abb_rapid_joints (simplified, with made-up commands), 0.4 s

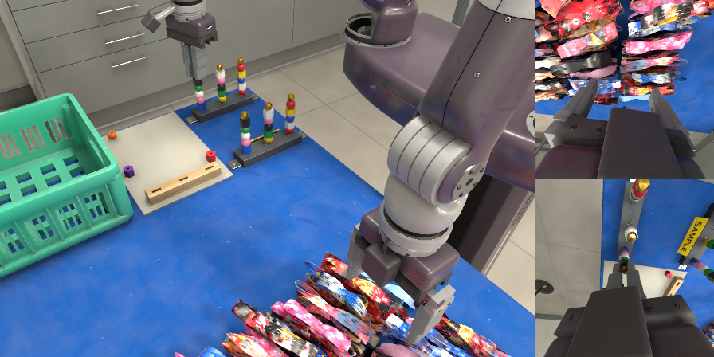R joints 44 17 35 98 0 30 114, 320 -438 118, 0 0 -100, -36 93 0, 13. L joints -2 20 25 116 0 19 2, 373 179 107, 0 0 -100, 0 -100 0, 94. Torso joints 765. Base. Camera 650 329 566, -41 -61 -68, -83 56 0
T_ROB_R: MoveAbsJ [43.9,16.9,35.3,97.7,0.4,29.9,114.4], v10, fine, tool0;
T_ROB_R: g_MoveTo 12.6;
T_ROB_L: MoveAbsJ [-1.7,20.0,24.8,116.2,0.0,19.1,1.7], v10, fine, tool0;
T_ROB_L: g_MoveTo 94.0;
Set_torso [764.5];
Set_base [0.0,0.0,0.0];

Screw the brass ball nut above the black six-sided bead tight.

T_ROB_R: MoveAbsJ [43.9,17.0,35.3,97.6,0.4,30.0,114.4], v10, fine, tool0;
T_ROB_R: g_MoveTo 26.5;
